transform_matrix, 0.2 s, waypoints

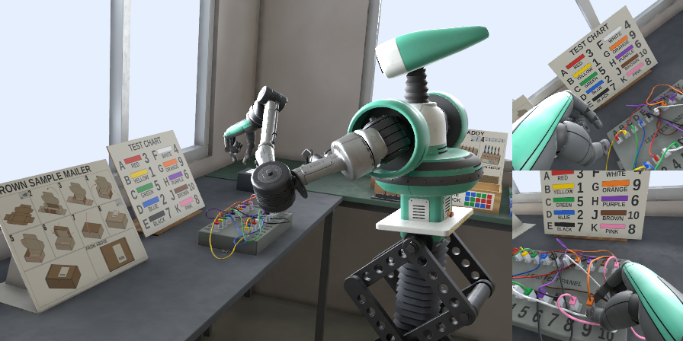R 506 -110 71, -10 64 -76, 99 12 -3, 1, tips 16 35 125, 16 57 127, 7 45 63, -10 43 56, -22 42 51. L 498 137 271, 4 -13 -99, -100 -5 -3, 9, tips 15 -30 124, 16 -64 125, 6 -43 74, -10 -40 66, -22 -39 60. Base. Camera -468 1707 635, 49 -85 -21, -86 -51 6
right matrix: -0.072 0.993 -0.096 0.506 0.761 0.117 0.639 -0.110 0.645 -0.027 -0.764 0.071; gripper: 0.001; thumb: 0.016 0.035 0.125; index: 0.016 0.057 0.127; middle: 0.007 0.045 0.063; ring: -0.010 0.043 0.056; little: -0.022 0.042 0.051
left matrix: 0.047 -0.998 0.039 0.498 -0.990 -0.052 -0.129 0.137 0.131 -0.033 -0.991 0.271; gripper: 0.009; thumb: 0.015 -0.030 0.124; index: 0.016 -0.064 0.125; middle: 0.006 -0.043 0.074; ring: -0.010 -0.040 0.066; little: -0.022 -0.039 0.060
base: 0.000 0.000 0.000

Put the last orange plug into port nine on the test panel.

right matrix: -0.069 0.993 -0.101 0.505 0.764 0.117 0.634 -0.111 0.642 -0.033 -0.766 0.067; gripper: 0.000; thumb: 0.019 0.069 0.109; index: 0.023 0.023 0.109; middle: 0.007 0.045 0.064; little: -0.021 0.041 0.051
left matrix: 0.047 -0.998 0.039 0.499 -0.990 -0.052 -0.129 0.137 0.131 -0.032 -0.991 0.271; index: 0.015 -0.065 0.125; middle: 0.006 -0.044 0.075; little: -0.021 -0.039 0.060
